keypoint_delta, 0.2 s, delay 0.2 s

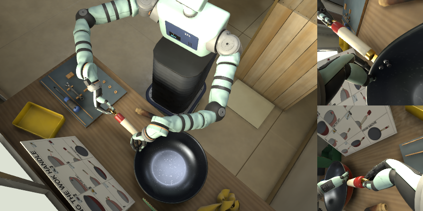R -151 921 417, 86 15 -49, -41 77 -49, 4, tips 13 32 105, 18 47 106, 3 49 106. L -26 987 262, -2 84 -54, 86 -26 -44, 0, tips 13 -34 103, 18 -43 105, 3 -43 103. Base. Camera 1070, 6 90 44, 100 -6 0

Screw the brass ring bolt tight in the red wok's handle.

R515508521461486443481487473t501515494i499490496m500494497 L500499500504500498496502502t508459469i497526483m502521483 B500500500
